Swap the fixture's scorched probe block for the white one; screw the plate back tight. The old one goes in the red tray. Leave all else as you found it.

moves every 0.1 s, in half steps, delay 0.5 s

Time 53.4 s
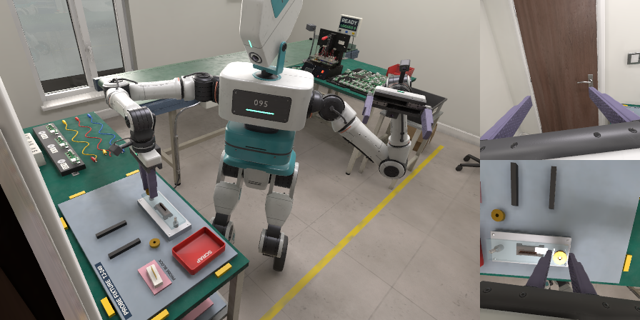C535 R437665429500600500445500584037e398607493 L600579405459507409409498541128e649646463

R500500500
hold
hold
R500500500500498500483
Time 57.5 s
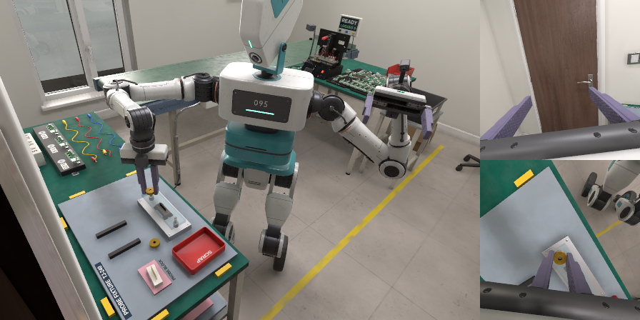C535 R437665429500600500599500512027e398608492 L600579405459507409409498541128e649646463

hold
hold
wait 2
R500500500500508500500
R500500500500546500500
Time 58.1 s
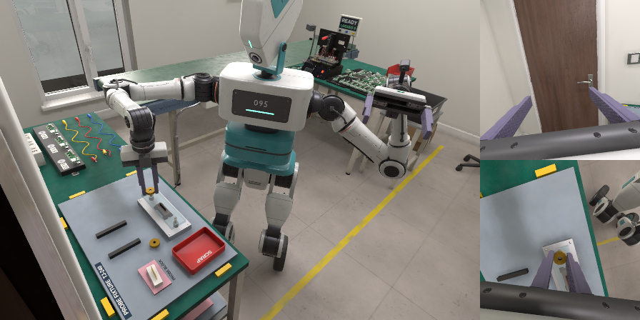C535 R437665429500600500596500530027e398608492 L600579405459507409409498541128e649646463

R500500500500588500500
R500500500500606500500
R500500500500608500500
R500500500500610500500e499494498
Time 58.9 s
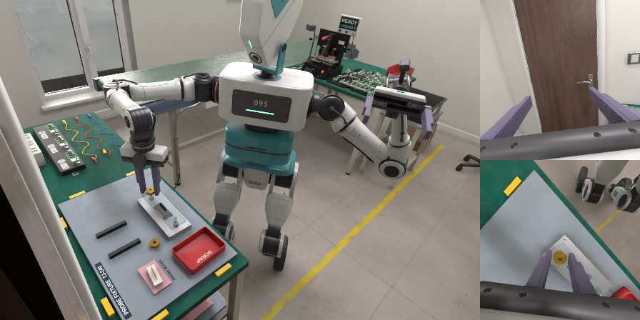C535 R437665429500600500597500474037e398608492 L600579405459507409409498541128e649646463

R500500500500610500500
R500500500500610500500e498496501
R500500500499610498500
R500500500499608498500
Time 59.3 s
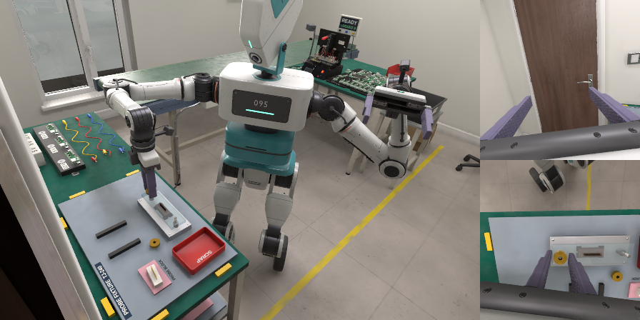C535 R437665429500600500546500411037e398608492 L600579405459507409409498541128e649646463

R500500500500608500500
R500500500500610500500e499496498
R500500500500610500500
R500500500500608500500
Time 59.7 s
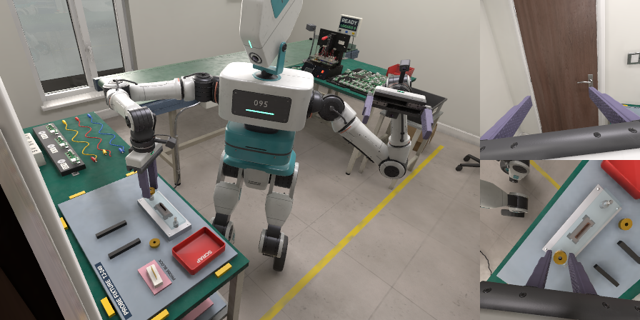C535 R437665429500600500464500407037e399608492 L600579405459507409409498541128e649646463

R500500500500608500500
R500500500500610500500e499496498
R500500500500610500500
R500500500500608500500
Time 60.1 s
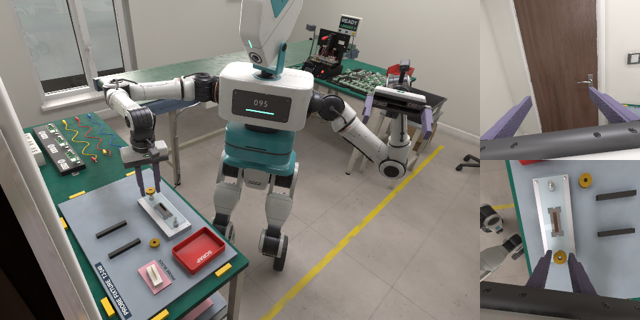C535 R437665429500600500407500464037e398607492 L600579405459507409409498541128e649646463

R500500500500608500500
R500500500500610500500
R500500500500610500500e500494500 Le502500499
R500500500500608500500
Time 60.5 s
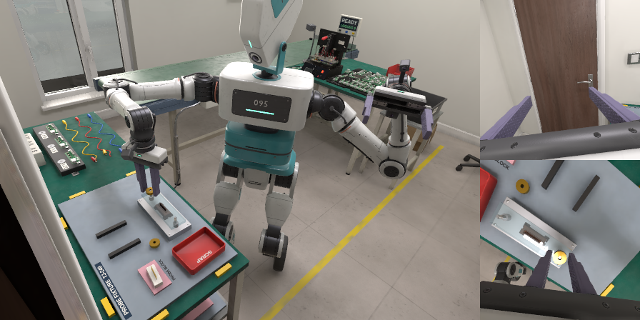C535 R437665429500600500411500545037e398607492 L600579405459507409409498541128e649646463

R500500500500600500500
R500500500500562500500
R500500500500522500500
hold
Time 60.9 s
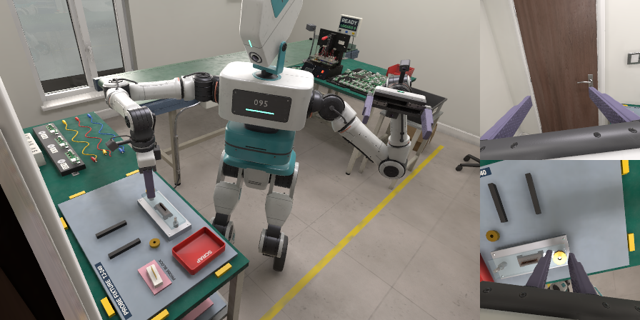C535 R437665429500600500474500597037e398607492 L600579405459507409409498541128e649646463

hold
R500500500500500500483
hold
hold
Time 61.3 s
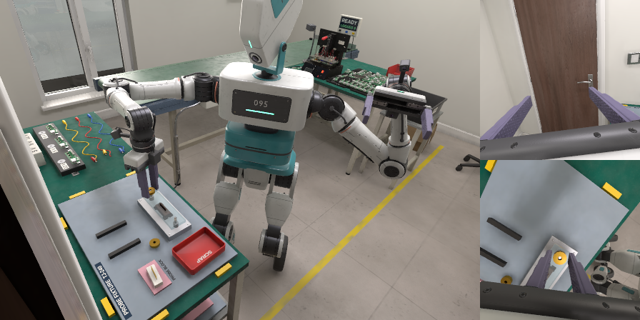C535 R437665429500600500541500591037e398607493 L600579405459507409409498541128e649646463

hold
R500500500500492500500
R500500500500452500500
R500500500500412500490
R500500500500396500500
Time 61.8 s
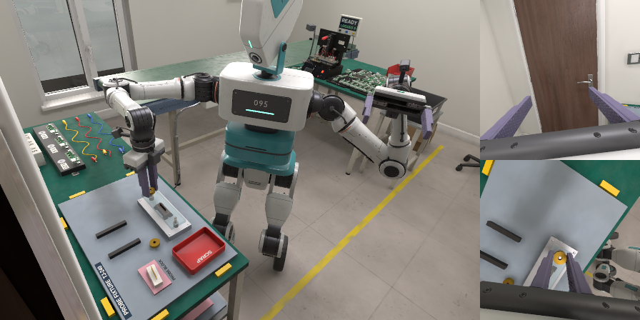C535 R437665429500600500542500591027e398607493 L600579405459507409409498541128e649646463

R500500500500392500500e499496498
R500500500500390500500
R500500500500390500500
R500500500500390500500
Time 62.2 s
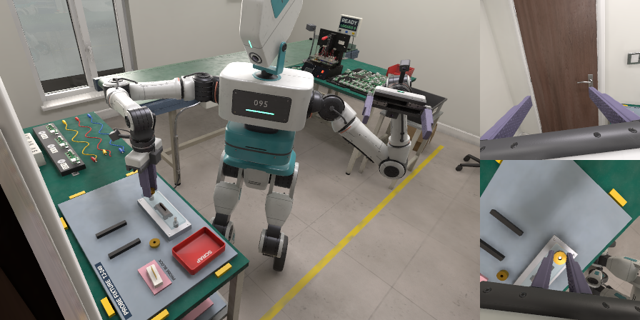C535 R437665429500600500518500598027e398607493 L600579405459507409409498541128e649646463

R500500500500390500500
R500500500500392500500
R500500500500392500500e498496501
R500500500500390500500
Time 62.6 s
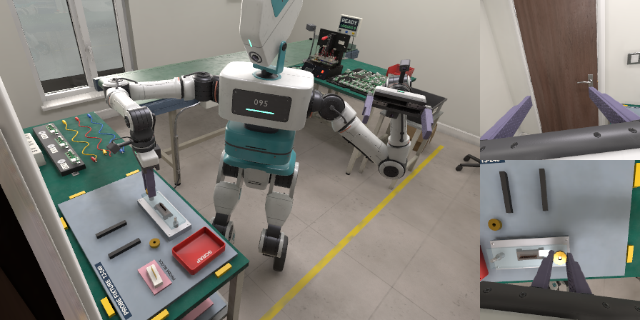C535 R437664429500600500440500580027e398607493 L600579405459507409409498541128e649646463

R498500501500390500500
R498500501500390500500
R498500501500390500500
R500500500500392500500
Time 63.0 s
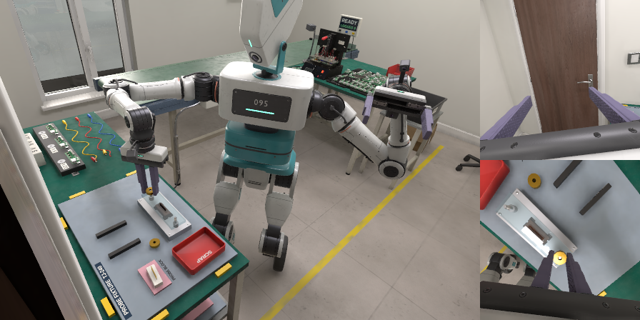C535 R437664429500600500400500509027e399608492 L600579405459507409409498541128e649646463

R500500500500392500500e498496501
R498500501500390500500
R498500501500390500500
R498500501500390500500
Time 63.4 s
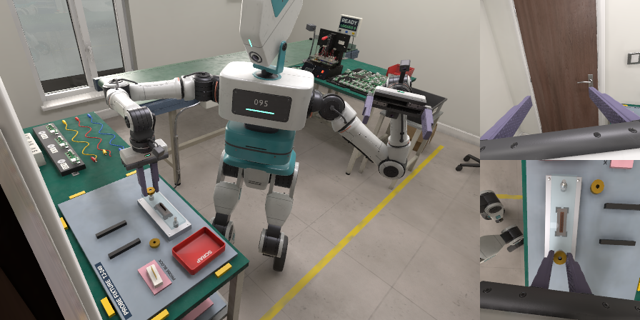C535 R437664429500600500427500432027e399607492 L600579405459507409409498541128e649646463

R500500500500390500500
R500500500500392500500
R500500500500392500500e497496502
R500500500500390500500
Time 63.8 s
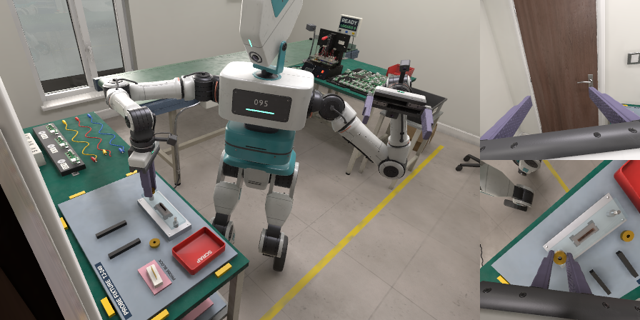C535 R437664429500600500502500400027e399607492 L600579405459507409409498541128e649646463

R500500500500390500500
R500500500500390500500
R500500500500398500500
R500500500500438500500
